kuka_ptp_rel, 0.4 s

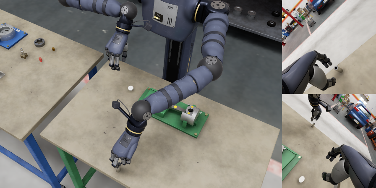R joints 100 26 -83 122 -113 96 -89, 456 -24 205, 0 1 -100, 100 5 0, 42, tips 15 19 124, 24 75 125, 6 75 125, -10 40 66, -21 39 60. L joints 90 23 -94 49 77 -53 28, 770 196 97, -1 0 -100, -100 7 1, 38, tips 15 -20 124, 23 -73 126, 6 -73 125, -10 -40 66, -21 -39 60. Torso joints 664. Camera 1150 518 1089, -53 -33 -78, -54 84 0

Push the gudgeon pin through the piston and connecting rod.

R: PTP_REL {A1 -0.04, A2 0.09, A3 -0.01, A4 -0.01, A5 -0.02, A6 -0.07, A7 -0.08}
R: GRIP(41.7)
L: PTP_REL {A1 -1.05, A2 -5.61, A3 0.39, A4 -8.57, A5 -0.29, A6 0.24, A7 0.02}
L: GRIP(38.4)
